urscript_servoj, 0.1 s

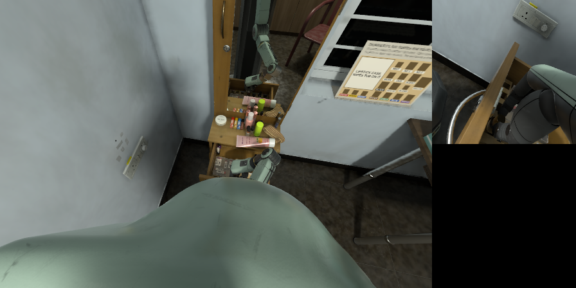R joints 18 9 76 34 -104 -105, 447 -14 71, -12 1 -99, -3 100 1, 4, tips 19 39 149, 21 70 150, 8 54 76, -14 52 68. Torso joints 591. Base. Camera 96 17 1005, 50 13 -86, 25 -97 0
servoj([0.3199, 0.1654, 1.3212, 0.5922, -1.8096, -1.8315])
rq_move(246)
set_thumb([0.019, 0.039, 0.149])
set_index([0.021, 0.070, 0.150])
set_middle([0.008, 0.054, 0.076])
set_ring([-0.014, 0.052, 0.068])
set_torso([0.591])
set_base([0.000, 0.000, 0.0000])

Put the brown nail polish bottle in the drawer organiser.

servoj([0.3199, 0.1668, 1.3093, 0.5905, -1.8001, -1.8385])
rq_move(255)
set_thumb([0.020, 0.051, 0.145])
set_index([0.023, 0.057, 0.146])
set_middle([0.008, 0.053, 0.076])
set_base([0.000, 0.000, 0.0004])
